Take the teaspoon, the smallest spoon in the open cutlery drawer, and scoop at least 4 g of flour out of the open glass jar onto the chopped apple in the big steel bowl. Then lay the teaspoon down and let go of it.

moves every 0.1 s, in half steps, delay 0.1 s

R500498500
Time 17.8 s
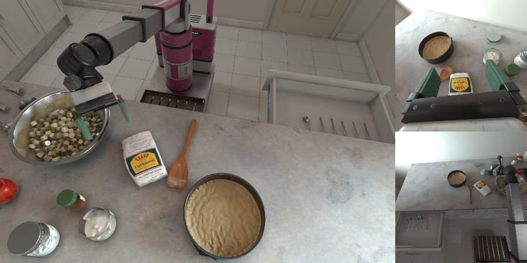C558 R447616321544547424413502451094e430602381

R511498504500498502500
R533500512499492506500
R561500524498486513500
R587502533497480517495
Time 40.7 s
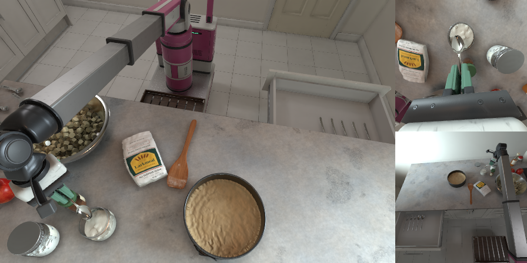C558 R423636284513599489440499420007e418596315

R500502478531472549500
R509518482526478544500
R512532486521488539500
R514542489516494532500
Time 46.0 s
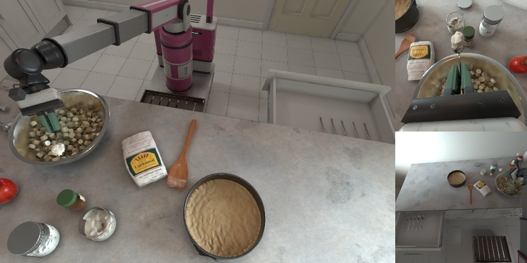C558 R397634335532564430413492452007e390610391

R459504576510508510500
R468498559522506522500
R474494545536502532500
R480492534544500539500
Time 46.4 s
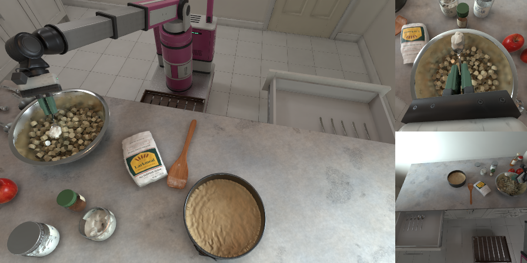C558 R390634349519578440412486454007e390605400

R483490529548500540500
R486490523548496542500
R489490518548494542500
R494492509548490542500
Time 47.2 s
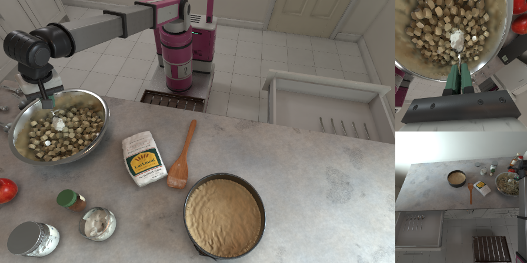C558 R387632354470595496432476431007e406594380

R506502487545476535500
R506502489537480526500
R505502491527484517500
R503500493516490509500
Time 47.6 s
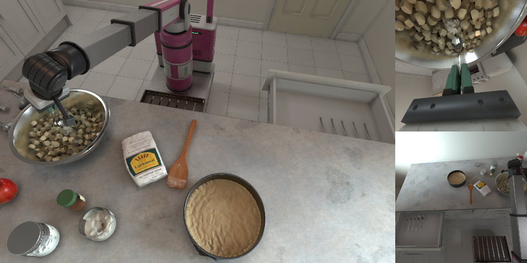C558 R388633352449584516450486415007e417599368

hold
hold
hold
hold
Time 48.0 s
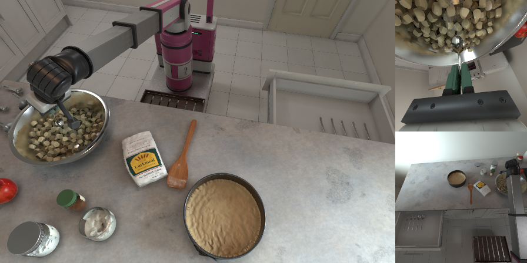C558 R389633351446582518453488413007e420601365

hold
R498500500
hold
hold
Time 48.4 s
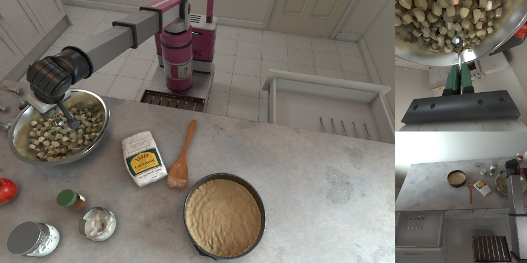C558 R388633351446582518452488413007e419601365

hold
R498498500
R502494498493504497500
R505488493484510489500
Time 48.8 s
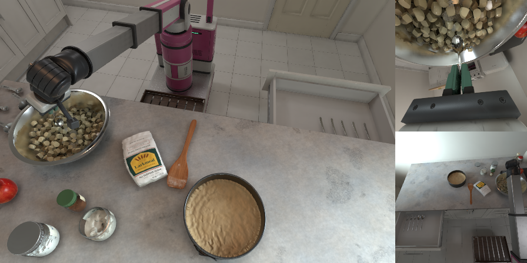C558 R388633351447583518451487414007e419601366

R510480488470516479500
R513474481458522471500
R518472476451526464500
R518474474450526458500
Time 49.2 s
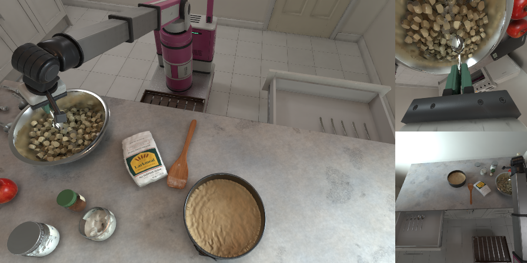C558 R391628348466594499436476427007e413592370

R519476468454520457500
R525480457460512460500
R532486438476502466500
R540492416490488475500
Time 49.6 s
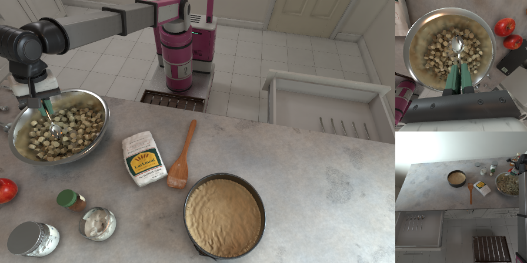C558 R396624338492597475422478441007e406587373

R547498398501478486500
R550502392506474491500
R550506392509472492500
R550512394507472493500
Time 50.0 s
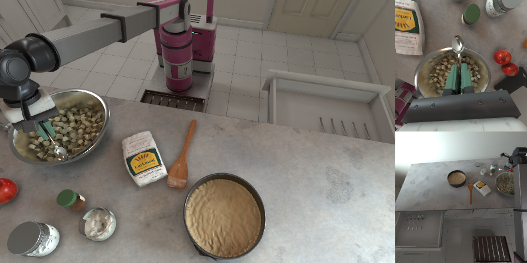C558 R405625319503597477431486429007e408586356

R550516394507472493500
R550520394509474494500
R550524396509474496500
R549528400509474496500
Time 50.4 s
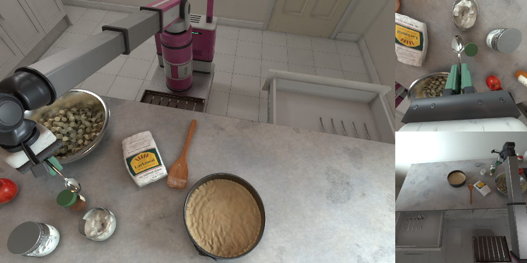C558 R416629296512598485446494416007e414588330

R543526411508478497500
R534520431506484497500
R521512458504490497500
R509506482
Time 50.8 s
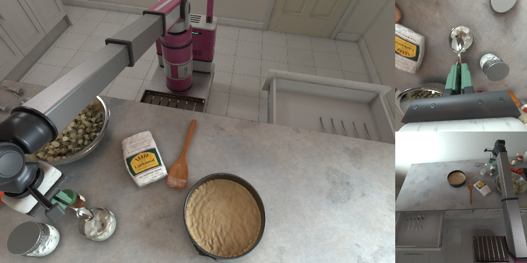C558 R424634278516598493459500409007e420594305

R502500498500498500500
hold
hold
hold
R495498495503490508500
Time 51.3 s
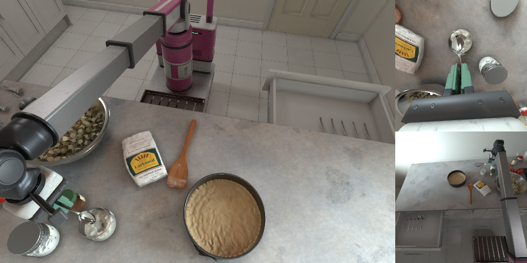C558 R425635278516599493460500408007e421594305

R490498490505476519500
R487500484507462529500
R485502482509452537500
R489508484507452541500
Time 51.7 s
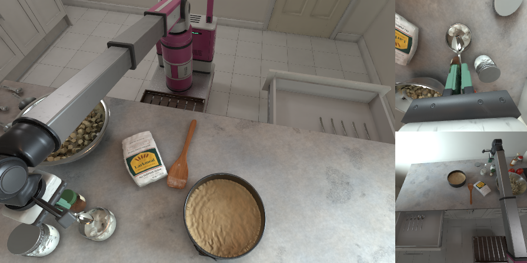C558 R423635275501600499480499402007e427594299

R494514489503458542500
R503526495500472536500
R510536498498486533500
R512544500497496529500
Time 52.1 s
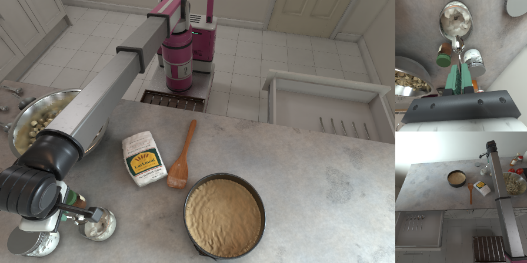C558 R422640273473596498506500400007e439601298

R514548501498500525500
R513544502499500516500
R506536501
R502532502
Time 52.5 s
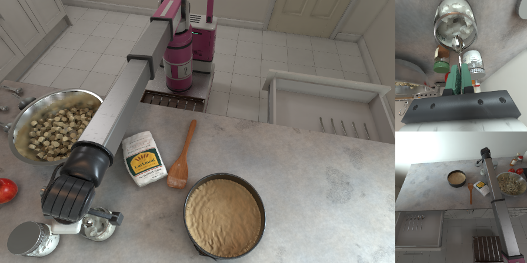C558 R425648273459591497507500400007e446610299

R502530502500500498500
R504524501500500488500
R506520499502500477500
R508516501502500467500
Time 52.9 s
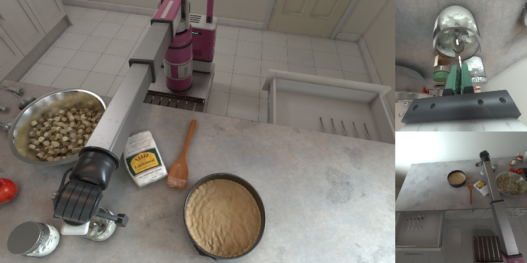C558 R426656274463593497507499400007e444616299

R511512502504500463500
R507504503503500461500
R502496500504500463500
R492490499502502463500
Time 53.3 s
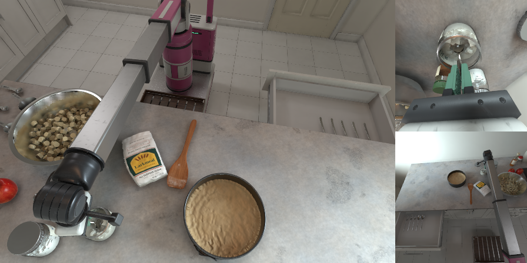C558 R427658274485599499507500400007e437615299

R484486501502506465500
R483480505500514467500
R483474507497522472500
R484470513493530475500
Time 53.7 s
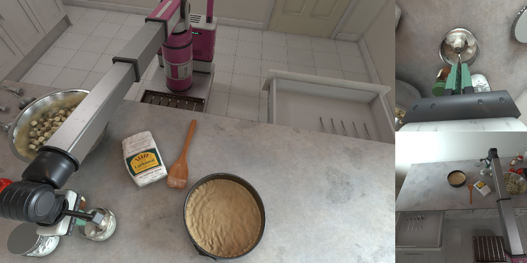C558 R425656274511599499502499400007e423613298

R487468517492536475500
R489468520490542475500
R492468522488544478500
R494470523486544476500
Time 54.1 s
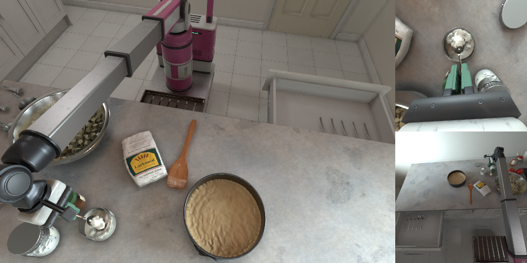C558 R422650277527595488476495403007e413609307

R494472523483542475500
R498478523481540471500
R502482522478538469500
R504486522476536470500
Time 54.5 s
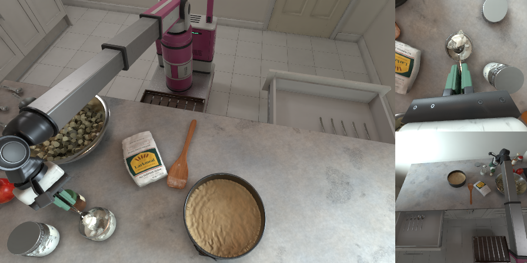C558 R421644283539585464443492418007e407609326

R505486519475534472500
R505488515478528478500
R504492511483520485500
R501496506490512492500
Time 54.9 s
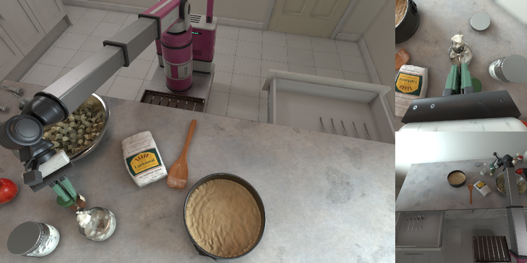C558 R423641286543569442425492435007e407614339

hold
hold
hold
hold
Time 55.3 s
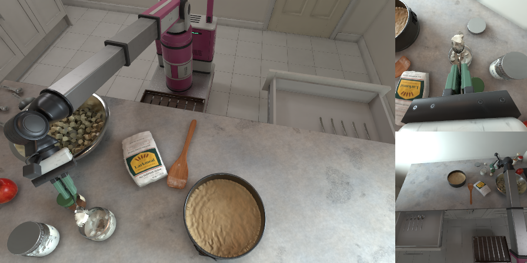C558 R423641287542566438422492438007e407615340

hold
R502496500
hold
hold
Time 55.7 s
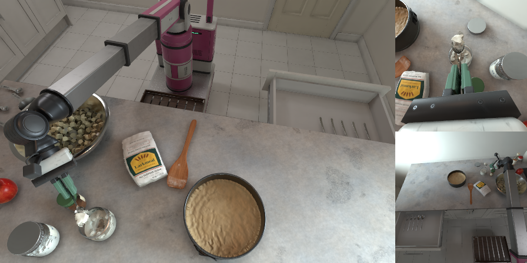C558 R423641287542567439422492438007e408615340

hold
R491492516
R480486536500504500500
R468478561500506500500
R461476576498508498500
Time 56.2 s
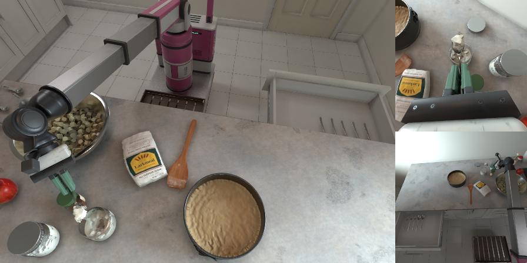C558 R421640290542567438421492439007e406614344

R456478583498508498500
R454480585500508500500
R452482586500510500500
R452486586500510498500
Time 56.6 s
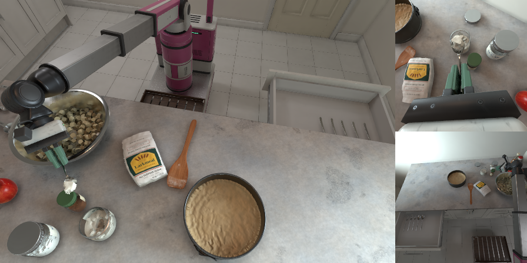C558 R412635307538566435418492443007e400610362

R452492586498510498500
R454494585498508500500
R454498585500508500500
R452502586500508500500
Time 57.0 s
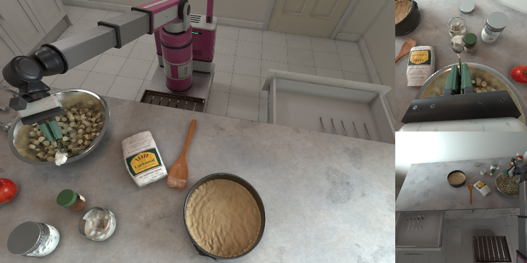C558 R401633328534565432414492450007e392610386

R456504581503510504500
R458502574510508510500
R468498561522506520500
R474494547534502533500
